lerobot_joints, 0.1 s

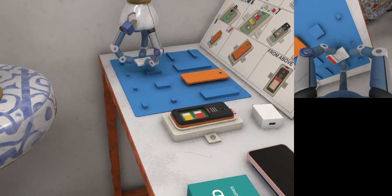R joints -5 25 11 118 -7 38 -96, 448 94 35, 0 0 -100, -44 90 0, 36, tips 0 -27 133, 21 12 132, -22 14 133. Torso joints 450. Camera 228 -538 337, 30 80 -52, 93 -36 -1
{"j1.pos": -4.7, "j2.pos": 25.0, "j3.pos": 10.5, "j4.pos": 117.6, "j5.pos": -7.2, "j6.pos": 38.3, "j7.pos": -95.8, "grip.pos": 25, "thumb_x.pos": 0.0, "thumb_y.pos": -26.8, "thumb_z.pos": 133.3, "index_x.pos": 21.0, "index_y.pos": 12.4, "index_z.pos": 131.5, "middle_x.pos": -22.4, "middle_y.pos": 14.2, "middle_z.pos": 133.4, "t1.pos": 450.5}

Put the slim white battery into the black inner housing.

{"j1.pos": -3.5, "j2.pos": 24.0, "j3.pos": 10.5, "j4.pos": 117.5, "j5.pos": -6.8, "j6.pos": 39.7, "j7.pos": -96.9, "grip.pos": 15, "thumb_x.pos": 0.0, "thumb_y.pos": -24.8, "thumb_z.pos": 132.2, "index_x.pos": 20.7, "index_y.pos": 12.3, "index_z.pos": 131.4, "middle_x.pos": -19.8, "middle_y.pos": 11.3, "middle_z.pos": 131.6, "t1.pos": 450.5}
